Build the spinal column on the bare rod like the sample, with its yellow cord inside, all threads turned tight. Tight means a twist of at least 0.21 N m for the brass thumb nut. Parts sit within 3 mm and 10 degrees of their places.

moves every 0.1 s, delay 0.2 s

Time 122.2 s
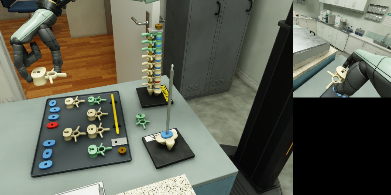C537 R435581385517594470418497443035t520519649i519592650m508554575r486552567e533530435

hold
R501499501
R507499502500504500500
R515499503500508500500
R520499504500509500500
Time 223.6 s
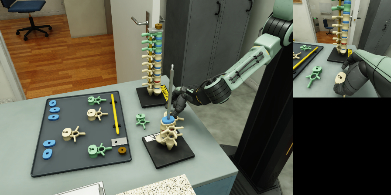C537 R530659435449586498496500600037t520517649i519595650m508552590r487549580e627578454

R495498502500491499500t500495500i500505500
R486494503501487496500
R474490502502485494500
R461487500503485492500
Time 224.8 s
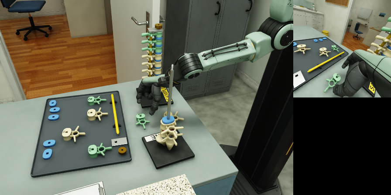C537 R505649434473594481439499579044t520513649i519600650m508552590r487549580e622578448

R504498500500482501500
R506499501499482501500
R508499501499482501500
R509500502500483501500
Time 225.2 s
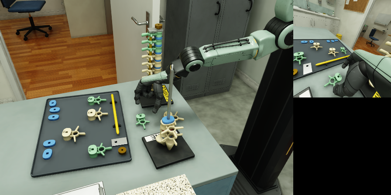C537 R506648433479594474419498559044t520513649i519600650m508552590r487549580e627578449

R508500502500484501500
R509501502499484500500
R510501503499484500500
R511501503499485500500
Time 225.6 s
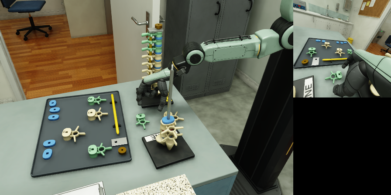C537 R510648433486594469407498536044t520513649i519600650m508552590r487549580e632578448

R513502504500484500500
R515502505500483500500
R516503506500482501500
R518504508500481501500
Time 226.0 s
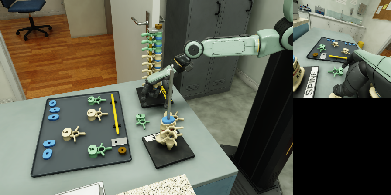C537 R517649435495594465400498509044t520513649i519600650m508552590r487549580e633577445

R520504509500482500500
R521504510501483500500
R518504509501486500500
R512503507501491499500
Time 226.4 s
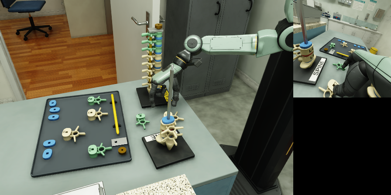C537 R525650439502594465401496484044t520513649i519600650m508552590r487549580e633577443

R506502504501495499500
hold
hold
R503506494500499500500
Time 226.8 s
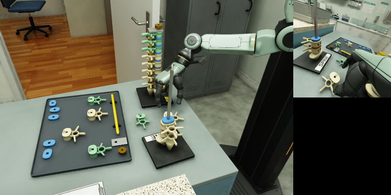C537 R530651441506594467404497472044t520513649i519600650m508552590r487549580e631578442

R505512489
R504517489499499500500
R503520491
R501520496500499500500
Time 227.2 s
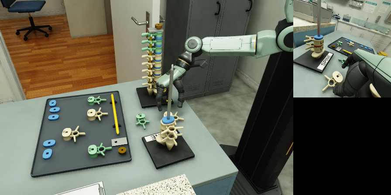C537 R531656438507594466404497471044t520513649i519600650m508552590r487549580e632578443

R501518499
R500514500
R500509500
R500504500
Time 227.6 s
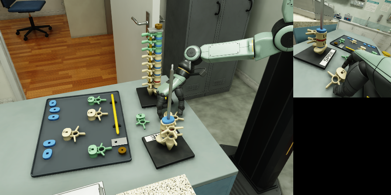C537 R532663436508594466405497470044t520513649i519600650m508552590r487549580e630578443

hold
R500500500
hold
Rt500503500i500499500
Rt500506500i500496500
hold
Rt500505500i500496500
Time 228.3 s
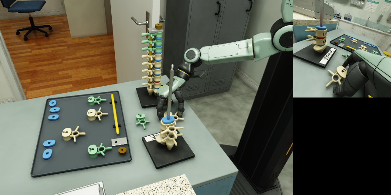C537 R532665436507594466405497470041t520515649i519599650m508552590r487549580e629578444

Rt500504500i500495500
Rt500504500
Rt500500499i500499500
Rt501506499i501494499m500500499r500500499
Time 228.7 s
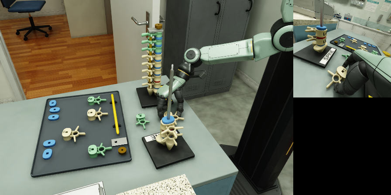C537 R532665436507594466405497470035t520519649i519595650m508552590r487549580e629578444

Rt501512498i502488498m500499496r500500496
Rt501515498i502485498
R500499500m500500496r500500496
R500492500t501516498i501485498m500500496r500500497
R500484500m500500496r500500497
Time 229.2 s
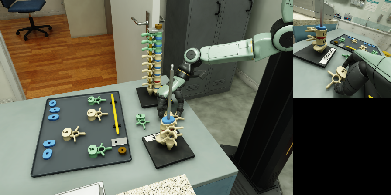C537 R532665436507594466405497470033t520520648i520593650m508551586r487549576e629578444

R499474499500502500500m500500496r500500497
R496465499500504500500m500500496r500501497
R490459496499506500500
R483455494499508500500m500500497r500501497
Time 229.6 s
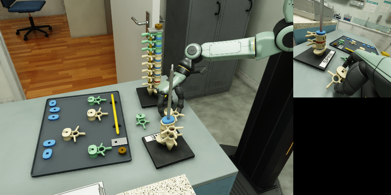C537 R531658436507594466404497471033t520520648i519593650m508552582r487549573e632577443

R480454494499510499500
R479454495498511499500m500501498r500501497
R480453495498512500500
R482453496499513500500
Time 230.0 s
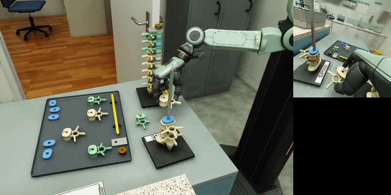C537 R525639434503594465401497483033t520520648i519593650m508552578r487550569e635577443

R484452496499514500500m500502499r500501499
R486452496499515500500
R490452497499516500500
R494452497500517500500
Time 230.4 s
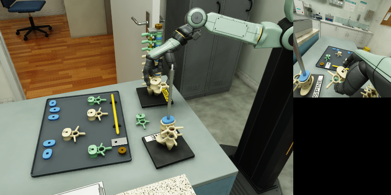C537 R516614432495593464400497507034t520520648i519593650m508554576r487551567e633577446

R498455495500517500500
R503458493501517500500
R509462489501517499500
R513465485501517499500
